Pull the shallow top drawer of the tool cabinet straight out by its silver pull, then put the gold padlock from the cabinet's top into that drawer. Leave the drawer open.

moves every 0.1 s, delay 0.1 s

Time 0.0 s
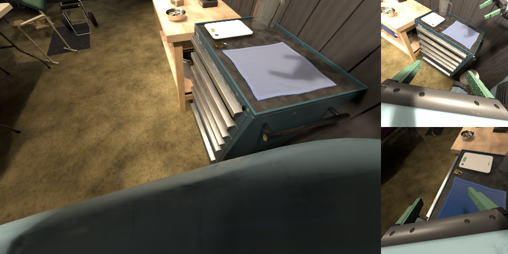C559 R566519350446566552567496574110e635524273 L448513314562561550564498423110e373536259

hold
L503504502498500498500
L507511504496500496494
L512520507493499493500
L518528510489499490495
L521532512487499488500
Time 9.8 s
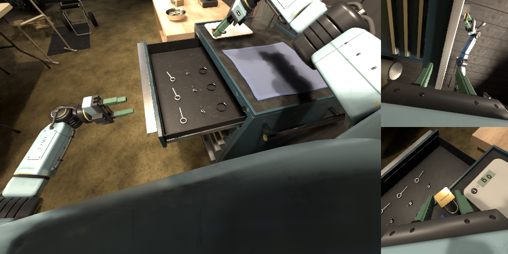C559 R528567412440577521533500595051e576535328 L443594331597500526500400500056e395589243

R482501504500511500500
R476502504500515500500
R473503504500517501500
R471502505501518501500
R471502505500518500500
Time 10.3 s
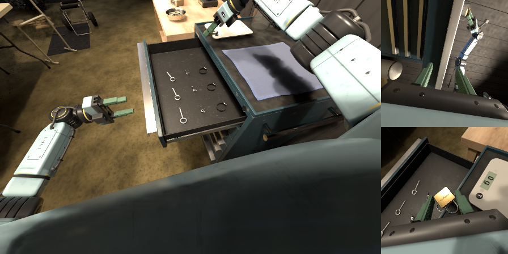C559 R517568414447577535555500583051e576538327 L443594331597500526500400500056e394589243

R472502505500518500500
R475504505500519500500
R477507504500519500500
R480509504500518500500
R481513503500518501500
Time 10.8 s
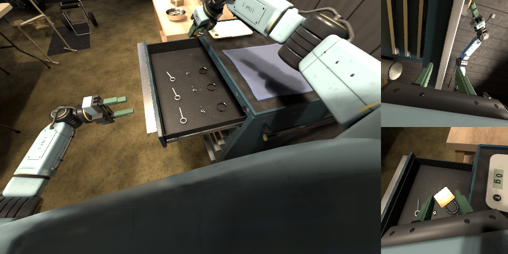C559 R502571417463577552581499559051e566538329 L443594331597500526500400500056e395589243

R481524503500517501500
R481535503500515500500
R486542503500514500500
R492544501500513500500
R495543501500512500500
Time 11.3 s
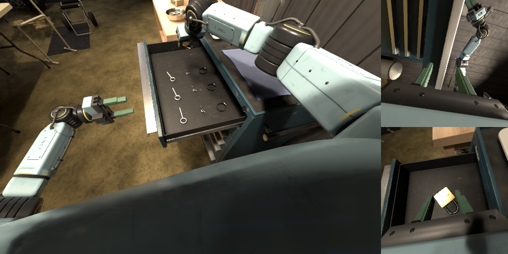C559 R493588418479577561594500533051e553545328 L443594331597500526500400500056e395589243

R496539501500510500500
R497530500500506500500
R499521500500503500500
R500517500
R500515500
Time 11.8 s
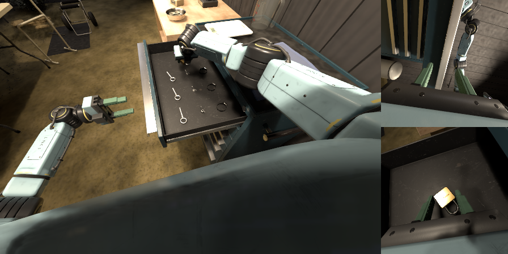C559 R492605419487577563598500520051e543551325 L443594331597500526500400500056e394589243

R500509500
hold
hold
R500503499499500500514
hold
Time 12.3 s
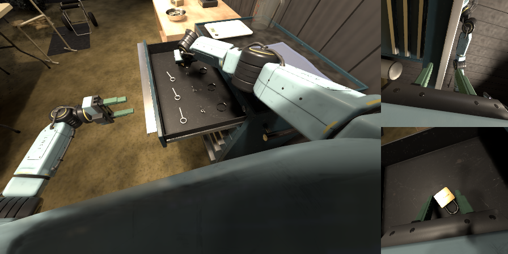C559 R491607419487576563598500521056e542552325 L443594331597500526500400500056e395589243

hold
hold
R504502500
R504497496
R505490491500501500505
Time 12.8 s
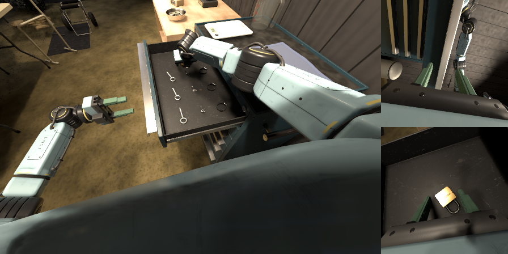C559 R492607418487577563598500520065e544552325 L443594331597500526500400500056e395589243

R503479488500500500500
R502471489500500500508
R501464493
R501459498499500500503
R500459500
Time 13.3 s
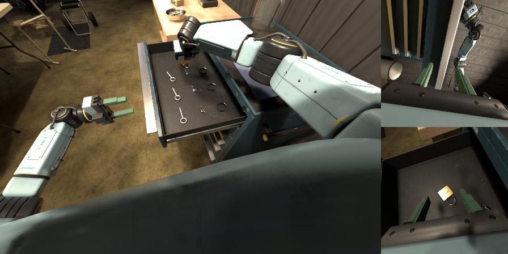C559 R493590414487577563598500520076e555546328 L443594331597500526500400500056e394589243

R499463501
R499472501
R499481501
R500491500
hold
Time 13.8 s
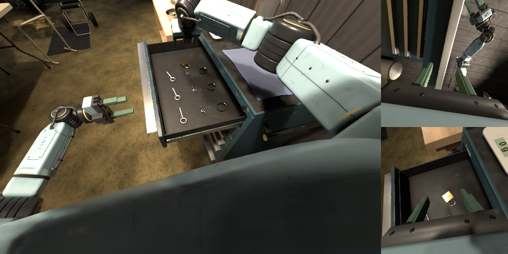C559 R493577414487577563598500520076e555539329 L443594331597500526500400500056e395589243

hold
hold
hold
hold
hold
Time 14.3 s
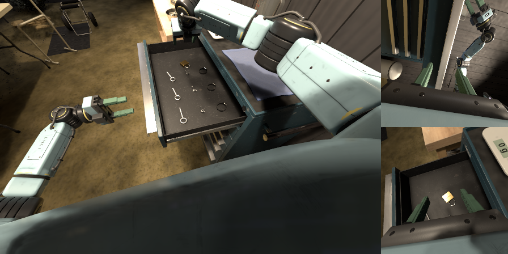C559 R493577414487577563598500520076e555539329 L443594331597500526500400500056e395589243

hold
hold
hold
hold
hold
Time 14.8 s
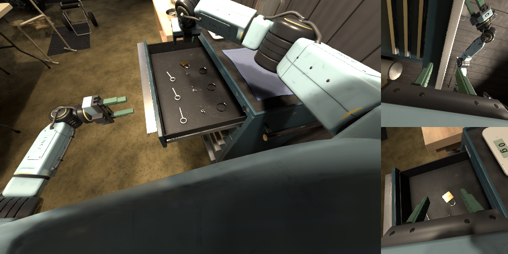C559 R493577414487577563598500520076e555539329 L443594331597500526500400500056e395589243

done
